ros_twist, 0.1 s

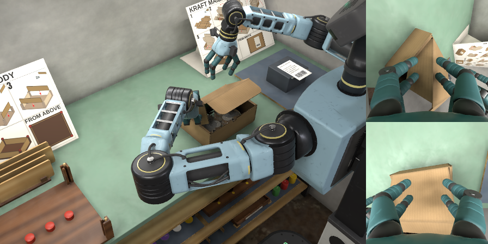R 533 -27 988, 6 14 -99, -13 -98 -15, 59, tips 19 -38 131, 19 38 131, -19 38 131, -19 -38 131. L 476 136 936, 37 -56 -74, 64 -43 64, 34, tips 19 25 131, 19 -25 131, -19 -25 131, -19 26 131. Base. Camera -277 773 1808, 57 -45 -69, -62 -79 0

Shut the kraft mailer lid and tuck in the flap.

right_twist: {linear: {x: -0.026, y: 0.077, z: -0.072}, angular: {x: -0.33, y: 0.00, z: 0.31}}
right_gripper: {position: 0.060}
right_thumb: {thumb_x: 0.000, thumb_y: 0.000, thumb_z: 0.000}
right_index: {index_x: 0.000, index_y: 0.000, index_z: 0.000}
right_middle: {middle_x: 0.000, middle_y: 0.000, middle_z: 0.000}
right_ring: {ring_x: 0.000, ring_y: 0.000, ring_z: 0.000}
left_twist: {linear: {x: 0.000, y: 0.005, z: -0.001}, angular: {x: 0.00, y: 0.00, z: 0.00}}
left_gripper: {position: 0.033}
left_thumb: {thumb_x: 0.000, thumb_y: 0.000, thumb_z: 0.000}
left_index: {index_x: 0.000, index_y: 0.000, index_z: 0.000}
left_middle: {middle_x: 0.000, middle_y: 0.000, middle_z: 0.000}
left_ring: {ring_x: 0.000, ring_y: 0.000, ring_z: 0.000}
cmd_vel: {linear: {x: 0.000, y: 0.000}, angular: {z: 0.00}}
